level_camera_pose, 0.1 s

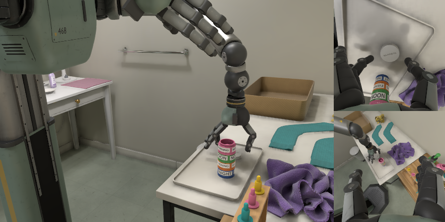R 47 29 534, 62 66 42, 48 10 -87, 126, tips 0 -75 145, 23 74 147, 0 74 147, -23 74 147. L 214 427 844, 0 100 -1, 96 -1 -27, 72, tips 0 46 145, 23 -96 135, 0 -44 146, -23 -92 138. Camera 473, -1 33 95, 100 4 0
R512507384562566542548510413126t500500500i500500500m500500500r500500500 L553607461500600499596499473072t500500500i500500500m500500500r500500500

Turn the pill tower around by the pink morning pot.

L551596457501600498576498435074t500501500i500495495m500499500r500490492
